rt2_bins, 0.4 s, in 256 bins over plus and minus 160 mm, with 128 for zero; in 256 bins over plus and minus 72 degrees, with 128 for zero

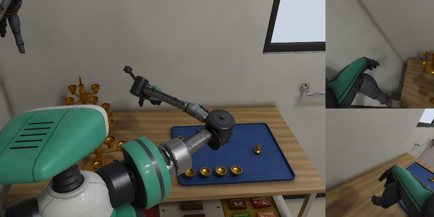R 505 -473 189, 44 3 -90, 10 -99 2, 30, tips 15 15 124, 15 78 126, 7 43 74, -10 40 66, -21 39 60. L 478 -4 586, 11 3 -99, -95 -28 -12, 96, tips 15 12 123, 21 -106 124, 4 -106 125, -13 -107 122, -28 -104 102. Base. Camera -484 89 967, 68 -44 -58, -54 -84 1

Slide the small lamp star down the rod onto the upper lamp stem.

0 86 69 102 128 127 111 174 128 128 128 128 128 128 128 128 128 128 128 128 128 128 128 128 128 128 128 128 128 0 128 128 128 128 128 128 128 128 128 128 128 128 128 128 128 128 128 128
